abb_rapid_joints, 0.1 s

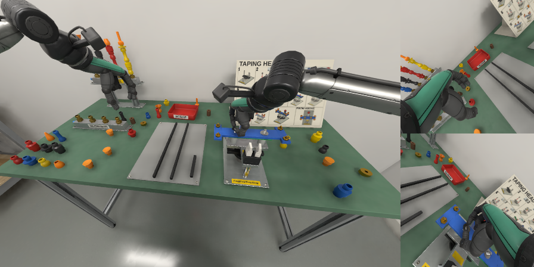R joints 105 44 -85 117 66 -77 60, 506 -58 135, 0 0 -100, 97 26 0, 8, tips 18 31 106, 18 62 109, 6 44 64, -11 42 58, -21 42 52. L joints 118 74 -86 108 86 -76 26, 527 305 215, -1 1 -100, -99 17 1, 56, tips 15 -11 125, 24 -82 126, 6 -82 125, -10 -40 66, -22 -39 59. Torso joints 206. Base. Head 7 31. Camera 164 11 408, 75 10 -65, 12 -99 -2
T_ROB_R: MoveAbsJ [105.5,44.0,-85.0,116.8,66.1,-77.0,60.5], vmax, fine, tool0;
T_ROB_R: g_MoveTo 7.8;
T_ROB_R: Set_thumb [18.1,30.6,106.2];
T_ROB_R: Set_index [18.2,62.3,108.8];
T_ROB_R: Set_middle [6.2,44.4,64.5];
T_ROB_R: Set_ring [-10.5,42.0,57.8];
T_ROB_R: Set_little [-21.5,41.5,52.2];
T_ROB_L: MoveAbsJ [117.8,74.1,-86.1,108.0,85.9,-75.8,25.5], vmax, fine, tool0;
T_ROB_L: g_MoveTo 56.5;
T_ROB_L: Set_thumb [14.8,-10.8,124.5];
T_ROB_L: Set_index [23.7,-82.3,125.8];
T_ROB_L: Set_middle [6.5,-82.2,125.5];
T_ROB_L: Set_ring [-10.0,-40.2,65.8];
T_ROB_L: Set_little [-21.6,-39.3,59.0];
Set_torso [205.9];
Set_base [0.0,0.0,0.0];
Set_head [6.9,30.9];

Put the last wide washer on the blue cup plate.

T_ROB_R: MoveAbsJ [105.3,44.1,-85.1,117.0,65.9,-76.9,60.6], vmax, fine, tool0;
T_ROB_R: g_MoveTo 3.8;
T_ROB_R: Set_thumb [17.3,32.4,104.8];
T_ROB_R: Set_index [18.9,57.8,106.7];
T_ROB_R: Set_middle [6.2,44.2,64.7];
T_ROB_R: Set_ring [-10.7,42.0,57.7];
T_ROB_R: Set_little [-20.9,41.6,52.2];
T_ROB_L: Set_thumb [14.9,-10.9,124.5];
T_ROB_L: Set_index [23.7,-82.5,125.8];
T_ROB_L: Set_middle [6.4,-82.3,125.5];
T_ROB_L: Set_ring [-10.1,-40.1,65.6];
T_ROB_L: Set_little [-21.4,-39.3,59.1];
Set_base [0.0,0.1,0.0];
